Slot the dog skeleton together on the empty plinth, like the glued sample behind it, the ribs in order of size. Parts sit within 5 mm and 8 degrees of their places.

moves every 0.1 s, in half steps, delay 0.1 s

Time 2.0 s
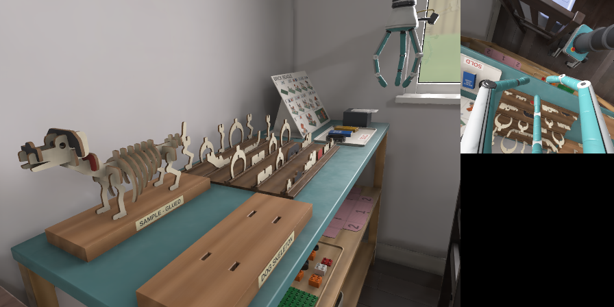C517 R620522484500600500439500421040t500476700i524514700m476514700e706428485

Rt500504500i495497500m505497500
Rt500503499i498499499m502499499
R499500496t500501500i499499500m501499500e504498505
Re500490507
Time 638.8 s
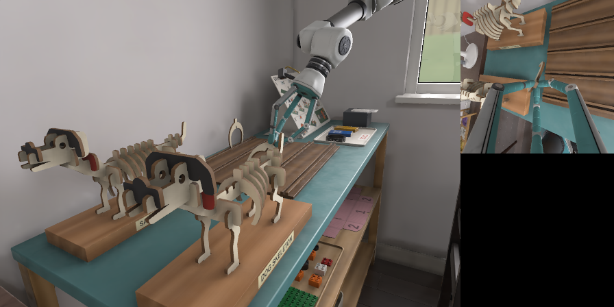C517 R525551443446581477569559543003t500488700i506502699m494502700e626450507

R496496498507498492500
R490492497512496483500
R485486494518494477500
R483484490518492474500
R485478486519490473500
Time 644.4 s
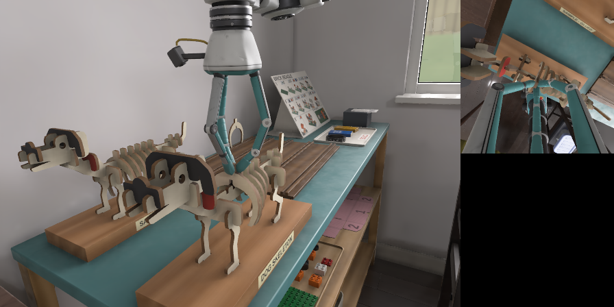C517 R499540369498600502557499582004t500488700i506501699m494502700e531464450

R502510496
R501510494506500498500
R500512497506500498500
R500514497
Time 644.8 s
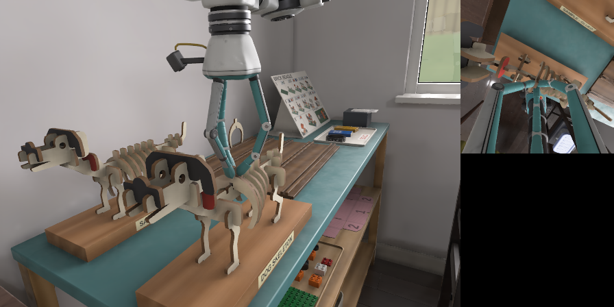C517 R499542368499600504557497582003t500488700i506501699m494502700e530464449

R502514496
R502514496502500499500
R500512497
R500510497
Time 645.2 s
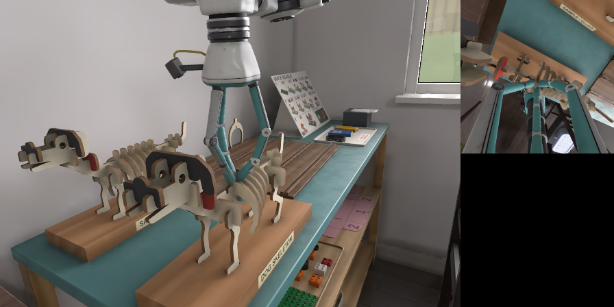C517 R499544368500600506557495582003t500488700i506501699m494502700e530465447

hold
R502502499
R502500499
R502498499
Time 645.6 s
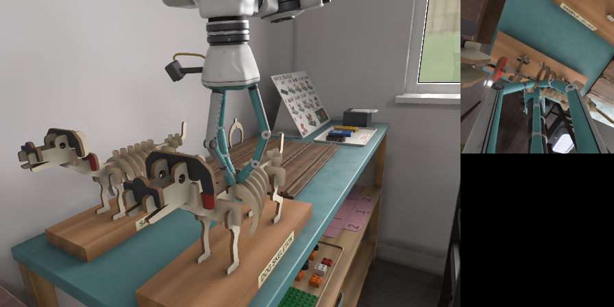C517 R499545368500600506557495582003t500489700i506502699m494502700e530466447

hold
hold
Rt500503500i500501500m500501500
R500500497t500501500i499500500m501500500
R501498494t500499500i501500500m499500500
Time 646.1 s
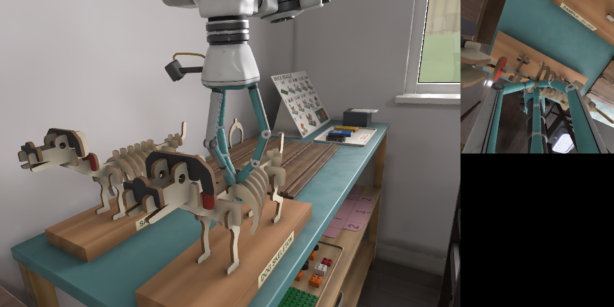C517 R499545368500600506557495582004t500488700i506502700m494502700e530465447

R501492494t500499500i502499500m498499500
R499472496t500498500i503500500m497500500
R500450503t500497500i503500500m497501500
R501432532500504500500t500497499i503501499
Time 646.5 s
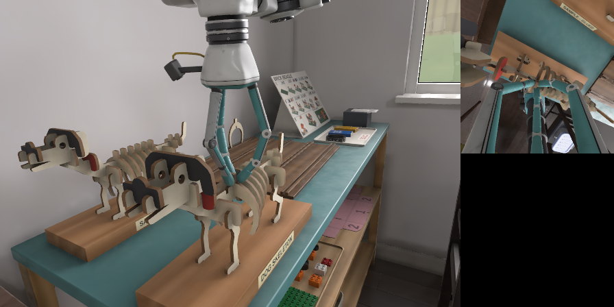C517 R499544368500600506557495582008t500486701i508504700m492503700e530465446

R504428565500510500500t500500499i503501499m498501499
R506448604498520501500t500502500i502502500m498502500
R507472628498530501500t500503500
R507494642498536501500
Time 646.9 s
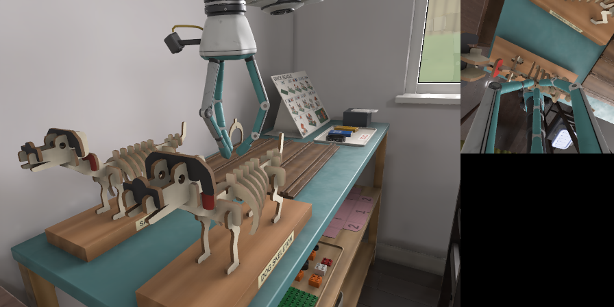C517 R499534376500600506560495580014t500485700i512505699m489505700e532460454

R507504648500538500500i500501500
R508508650500538500500
R508510650500540500500e588494599
R508510650500540500500
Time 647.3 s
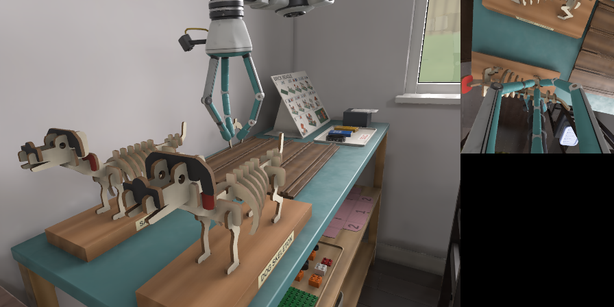C517 R499534399501600505575496566014t500487700i512506699m488506700e544460472

R507510648500540500500
R507508648501538502500
R507510648501538502500
R508510650500538503500
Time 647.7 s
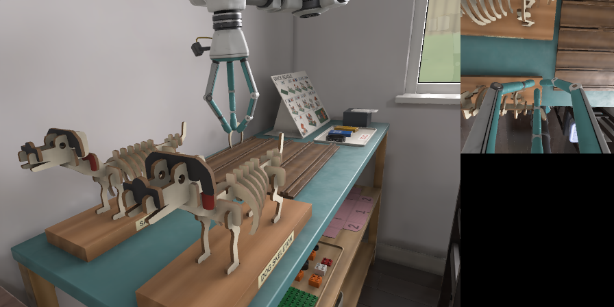C517 R499536423502600504587497548014t500487700i512506699m488506700e558459486

R508510650498540501500
R506508651498540501500
R506508651500540500500
R508510650501538502500e574492535
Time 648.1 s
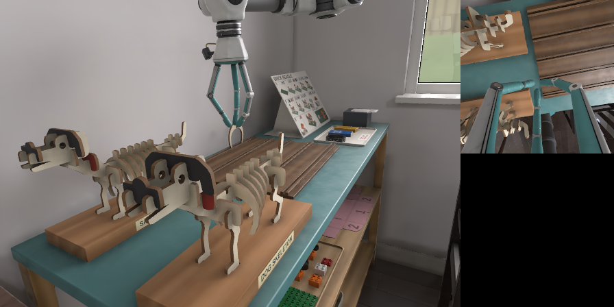C517 R500538447502600502596498529014t500487700i512506699m488506700e572459496

R508510650501538502500
R508508650501538502500
R508508650501540502500
R508508650500540503500
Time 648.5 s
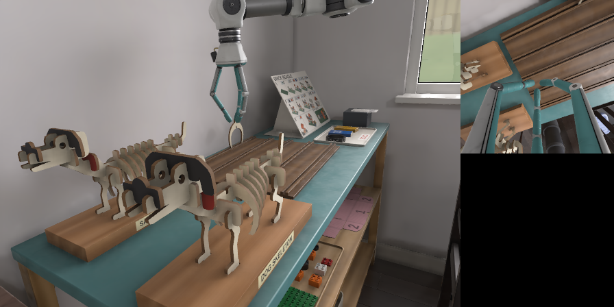C517 R500540472502600502600498508014t500487700i512506699m488506700e582458501

R508508650500540503500
R508508650500538503500
R506508651501538502500
R508510650501538502500
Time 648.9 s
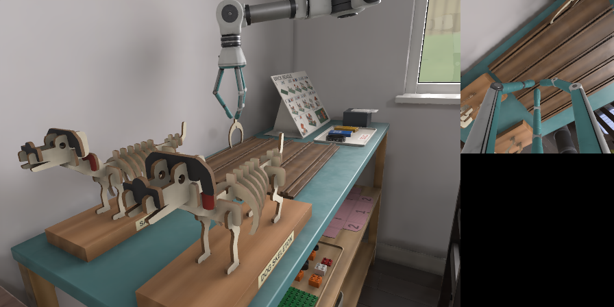C517 R500541496501600501599499486014t500487700i512506699m488506700e588459503

R508510650501540502500
R508508650501540502500
R507508648501538502500
R508510640501534502500
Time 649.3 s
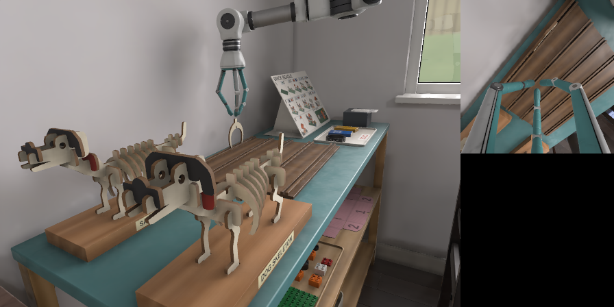C517 R501543520501600500594499465014t500487700i512506699m488506700e588460503

R509516628501530502500
R508522600501520502500
R507526570
R505520536
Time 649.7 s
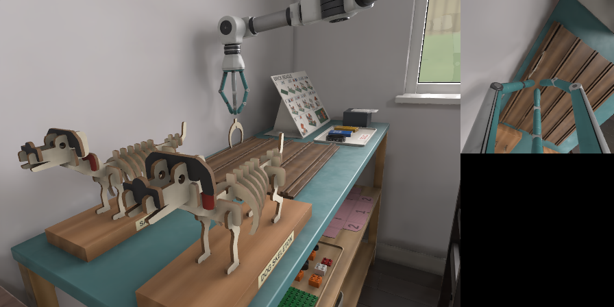C517 R501546541501600499586499449014t500487700i512506699m488506700e580462499

hold
R504502502
hold
hold
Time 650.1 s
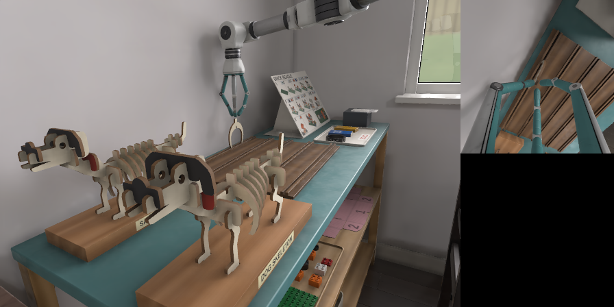C517 R501549547500600499585500448014t500487700i512506699m488506700e576464497

hold
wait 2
R505494494
hold
hold
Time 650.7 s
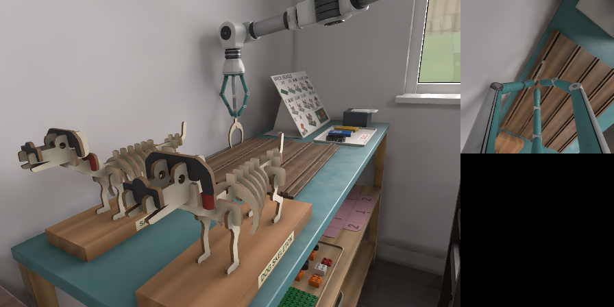C517 R501549547500600500585500448014t500487700i512506699m488506700e576464497

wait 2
R504502495t500496499i504503500m496503499
R504512492
R504522492i503502500m497502500
R502528493
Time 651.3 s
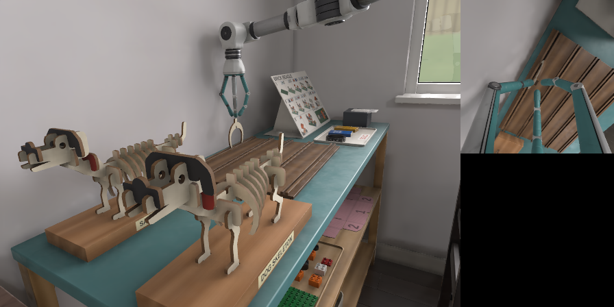C517 R501550546500600500585500448020t500484699i515508699m485508699e577464498

R504524495
R504518495
R505510496
hold
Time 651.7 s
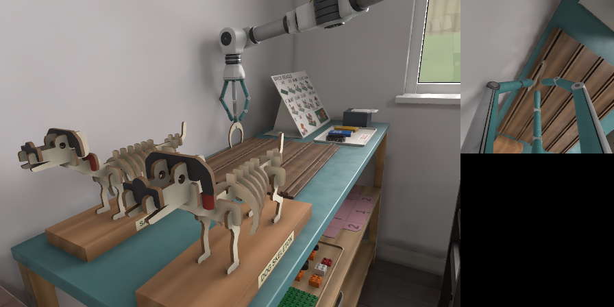C517 R501554546500600500585500448022t500483699i515509699m484509700e576466497

hold
R504496495
hold
hold
Rt500511501i490494500m510494500
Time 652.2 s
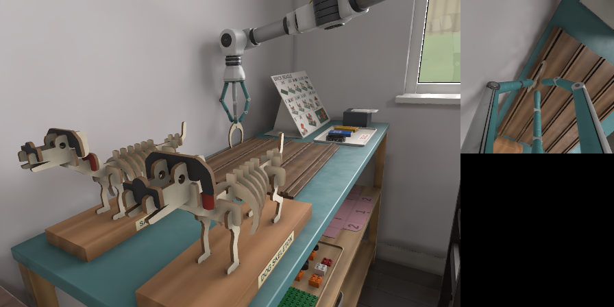C517 R501555546500600500585500448022t500483699i515509699m484509700e576466497

hold
Rt500508500
Rt500506499i494496499m506497499
Rt500509497i493494498m509495497
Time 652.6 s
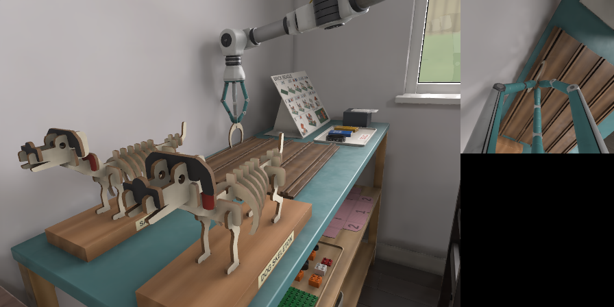C517 R501555546500600500585500448007t500490701i507506700m491505701e576466497

Rt500512496i492491497m511493496
Rt500514495i493489497m510491495
Rt500516493i493488495m509489494
Rt500519492i493487494m508487493
hold
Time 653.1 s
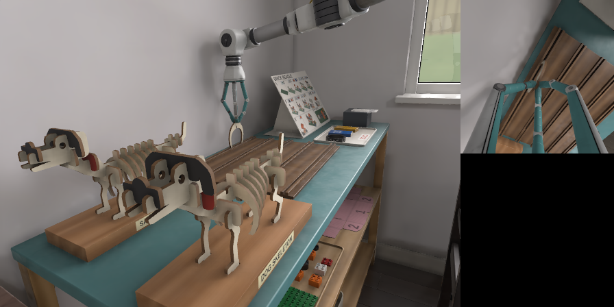C517 R501555546500600500585500448002t500491700i506505700m496505699e576466497

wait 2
R504488495
R504480495
R504468495
R505462494
